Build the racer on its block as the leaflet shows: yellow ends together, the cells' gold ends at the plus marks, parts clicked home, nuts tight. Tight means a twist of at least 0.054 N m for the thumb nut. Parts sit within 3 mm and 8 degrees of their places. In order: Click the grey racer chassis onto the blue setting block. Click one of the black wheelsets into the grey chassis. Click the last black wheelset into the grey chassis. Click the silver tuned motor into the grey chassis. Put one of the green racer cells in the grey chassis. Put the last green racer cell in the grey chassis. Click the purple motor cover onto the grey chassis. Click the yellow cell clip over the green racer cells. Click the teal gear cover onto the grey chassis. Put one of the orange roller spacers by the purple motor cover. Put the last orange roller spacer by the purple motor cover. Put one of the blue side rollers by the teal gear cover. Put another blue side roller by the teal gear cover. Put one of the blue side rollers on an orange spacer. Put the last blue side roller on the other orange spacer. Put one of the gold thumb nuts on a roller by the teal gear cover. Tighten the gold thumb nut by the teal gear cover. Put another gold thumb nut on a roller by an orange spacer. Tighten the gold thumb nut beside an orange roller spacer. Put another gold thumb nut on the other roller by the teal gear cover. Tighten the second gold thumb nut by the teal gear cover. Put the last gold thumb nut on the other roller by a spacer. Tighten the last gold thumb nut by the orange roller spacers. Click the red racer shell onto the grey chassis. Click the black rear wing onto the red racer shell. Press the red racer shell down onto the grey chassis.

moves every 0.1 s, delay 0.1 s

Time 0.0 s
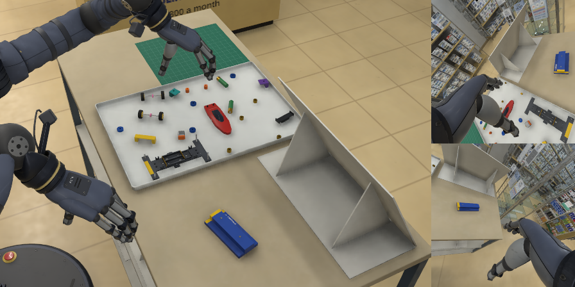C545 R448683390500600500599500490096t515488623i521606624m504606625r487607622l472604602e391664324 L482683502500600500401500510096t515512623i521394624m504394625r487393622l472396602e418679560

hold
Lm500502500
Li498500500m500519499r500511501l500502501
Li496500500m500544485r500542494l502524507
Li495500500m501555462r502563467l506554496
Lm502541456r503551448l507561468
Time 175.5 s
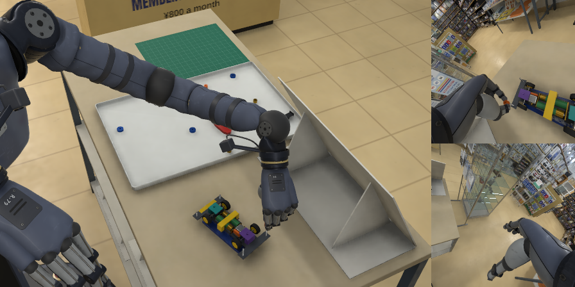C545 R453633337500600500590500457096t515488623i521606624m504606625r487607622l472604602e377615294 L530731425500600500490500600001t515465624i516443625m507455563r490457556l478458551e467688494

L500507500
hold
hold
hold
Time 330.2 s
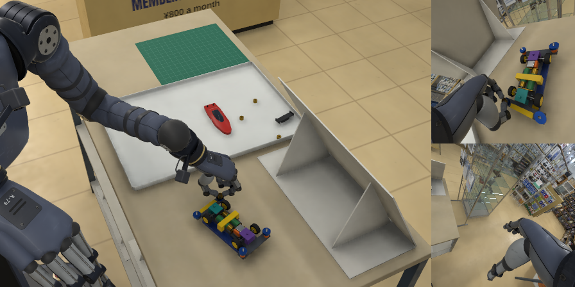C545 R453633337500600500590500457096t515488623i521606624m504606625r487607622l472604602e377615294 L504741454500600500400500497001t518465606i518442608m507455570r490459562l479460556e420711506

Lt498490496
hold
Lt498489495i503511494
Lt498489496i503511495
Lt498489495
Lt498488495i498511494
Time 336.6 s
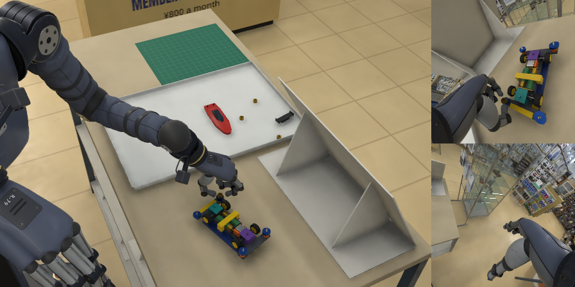C545 R453633337500600500590500457096t515488623i521606624m504606625r487607622l472604602e377615294 L504742454500600500400500497011t517471606i518435608m507456574r490460566l479461560e420711506

L500501500
hold
hold
L499501500
hold
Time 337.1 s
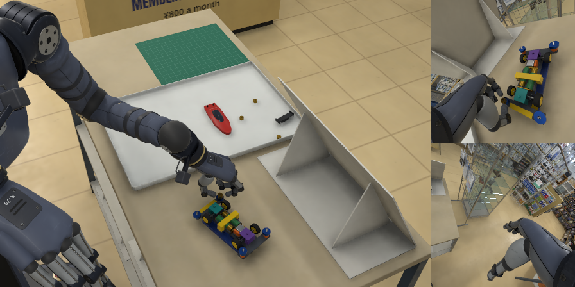C545 R453633337500600500590500457096t515488623i521606624m504606625r487607622l472604602e377615294 L504742454500600500400500497011t517471606i518435608m507456574r490460566l479461560e420711506

L500501500
hold
hold
L500500500
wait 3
L500499500
L500498500
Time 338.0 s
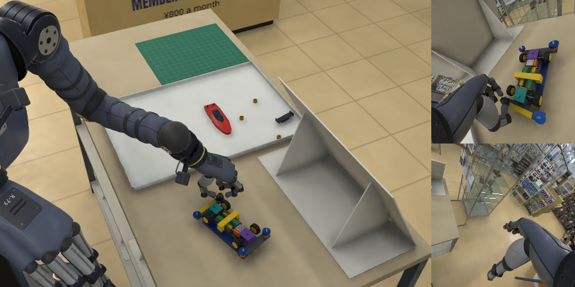C545 R453633337500600500590500457096t515488623i521606624m504606625r487607622l472604602e377615294 L504743454500600500400500497011t517471606i518435608m507456574r490460566l479461560e420711506

L500497500
L500497500
hold
L500499500
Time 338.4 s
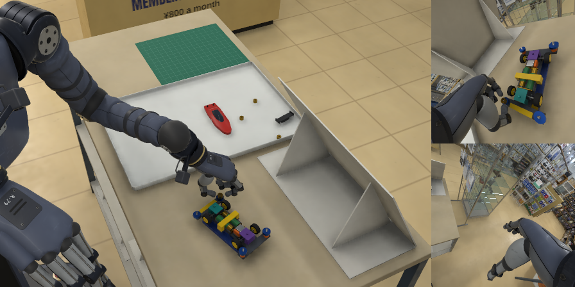C545 R453633337500600500590500457096t515488623i521606624m504606625r487607622l472604602e377615294 L504742454500600500400500497011t517471606i518435608m507456574r490460566l479461560e420711506

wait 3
Lt500495500i500505500
hold
Li500505500
Li500505500m499500501
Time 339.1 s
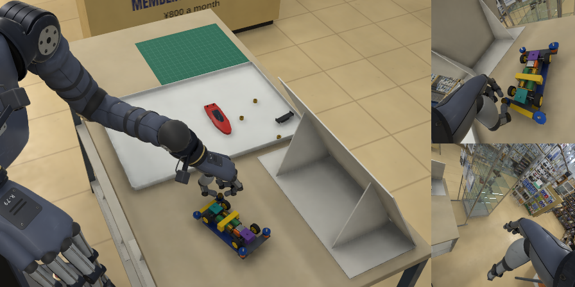C545 R453633337500600500590500457096t515488623i521606624m504606625r487607622l472604602e377615294 L504742454500600500400500497005t517467606i518439608m507456574r490460566l479461560e420711506

Lt500499500i500505500
Lt500498500i500505500
Lt500501500i500502499
Lt501498498i501504497m500500498r500500498l500500498
Lt501495497i501506496m500500497r500500497
Lt501494497i501507496m500500497l501500497
